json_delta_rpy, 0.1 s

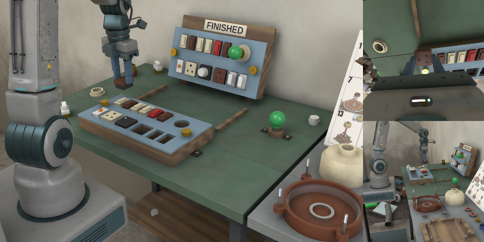R 444 152 107, 0 0 -100, -4 -100 0, 43. Camera -324 -735 565, 67 58 -47, 64 -77 -4

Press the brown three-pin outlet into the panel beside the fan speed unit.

{"arm": {"position": {"x": -12.3, "y": -19.6, "z": 2.2}, "rotation": {"roll": 0.0, "pitch": 0.1, "yaw": -10.5}, "grip": 0.28}}
